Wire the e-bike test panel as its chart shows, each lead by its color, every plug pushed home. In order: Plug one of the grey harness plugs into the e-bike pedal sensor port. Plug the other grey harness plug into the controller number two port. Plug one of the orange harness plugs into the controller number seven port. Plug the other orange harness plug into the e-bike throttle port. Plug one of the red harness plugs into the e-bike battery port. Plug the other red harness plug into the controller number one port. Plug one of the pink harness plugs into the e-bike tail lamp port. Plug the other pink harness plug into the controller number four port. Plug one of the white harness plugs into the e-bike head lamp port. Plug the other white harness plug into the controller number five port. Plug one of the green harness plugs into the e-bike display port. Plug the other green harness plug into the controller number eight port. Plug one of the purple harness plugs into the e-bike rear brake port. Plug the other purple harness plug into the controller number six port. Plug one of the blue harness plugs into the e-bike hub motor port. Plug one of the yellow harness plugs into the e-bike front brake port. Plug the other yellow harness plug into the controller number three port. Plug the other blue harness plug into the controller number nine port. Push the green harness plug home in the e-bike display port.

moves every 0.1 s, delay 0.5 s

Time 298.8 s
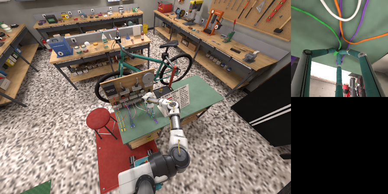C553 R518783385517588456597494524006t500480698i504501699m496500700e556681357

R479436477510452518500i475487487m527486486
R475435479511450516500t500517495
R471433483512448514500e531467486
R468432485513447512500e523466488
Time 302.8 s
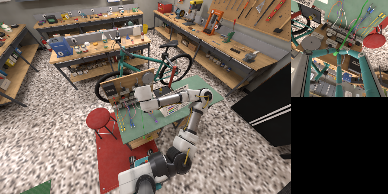C553 R483656373481579558405500469005t500480698i504501700m496501700e582623346

hold
hold
hold
hold
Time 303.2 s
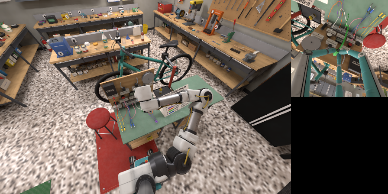C553 R483656373481579558405500469005t500480698i504501700m496501700e582623346

hold
hold
hold
hold
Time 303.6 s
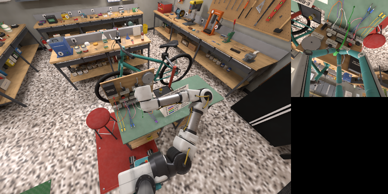C553 R483656373481579558405500469005t500480698i504501700m496501700e582623346

hold
hold
hold
hold
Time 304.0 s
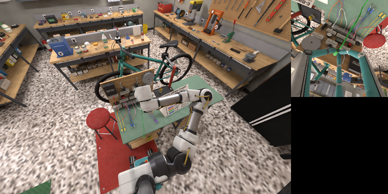C553 R483656373481579558405500469005t500480698i504501700m496501700e582623346

hold
hold
hold
hold
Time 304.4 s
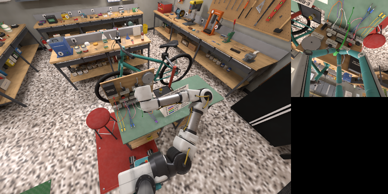C553 R483656373481579558405500469005t500480698i504501700m496501700e582623346

hold
hold
hold
hold
